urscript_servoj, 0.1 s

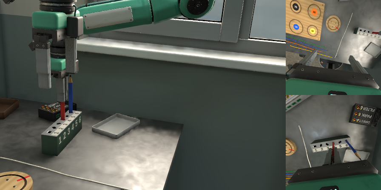R joints 43 7 -32 40 27 -77 15, 703 -209 134, -1 0 -100, 0 -100 0, 6. L joints 70 21 -96 84 72 -75 66, 593 55 283, 0 0 -100, 0 -100 0, 110. Torso joints 945. Camera 331 630 457, 15 -94 -32, -98 -18 6
servoj([0.7452, 0.1264, -0.5622, 0.6985, 0.4710, -1.3513, 0.2550]) # right
rq_move(241) # right
servoj([1.2225, 0.3630, -1.6757, 1.4642, 1.2595, -1.3166, 1.1598]) # left
rq_move(0) # left
set_torso([0.945])

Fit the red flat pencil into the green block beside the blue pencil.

servoj([0.7453, 0.1265, -0.5635, 0.6958, 0.4715, -1.3484, 0.2467]) # right
rq_move(216) # right
servoj([1.2228, 0.3634, -1.6755, 1.4657, 1.2594, -1.3170, 1.1607]) # left
